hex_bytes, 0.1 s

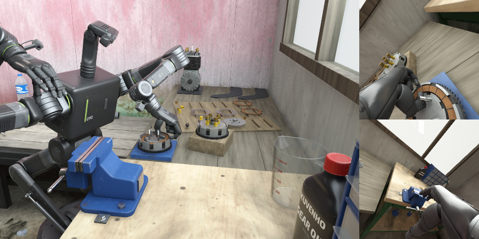R -368 238 820, 30 94 -17, 82 -35 -46, 96, tips 15 -12 123, 21 106 124, 4 106 125, -13 107 122, -28 104 102. L -36 486 1089, 2 100 6, -99 2 11, 8, tips 18 -30 107, 18 -62 108, 7 -44 67, -10 -42 60, -22 -40 54. Base. Camera 541, 1 34 94, 100 -2 0

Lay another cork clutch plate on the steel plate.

8008008008008008000008008008008008008008008008008008008008008008008088017F1800800800E438008008007FE7EA804800800800800800800800800800800800800
